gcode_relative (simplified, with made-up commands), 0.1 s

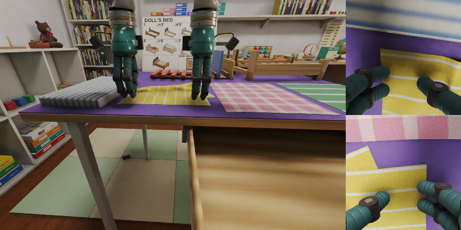R 567 -45 809, -2 0 -100, -100 1 2, 31, tips 0 -24 146, 12 24 147, -12 23 147. L 566 140 811, -2 0 -100, 100 0 -2, 31, tips 0 24 145, 12 -23 146, -12 -23 146. Base. Head 3 26. Camera 185 5 921, 90 5 -43, 5 -100 0

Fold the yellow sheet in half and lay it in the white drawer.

T1 G91 G1 X-0.1 Y0.0 Z-1.8 A-0.1 B-0.1 C0.0 S30.1
T2 G91 G1 X0.1 Y0.1 Z-2.6 A0.0 B0.0 C0.0 S30.5
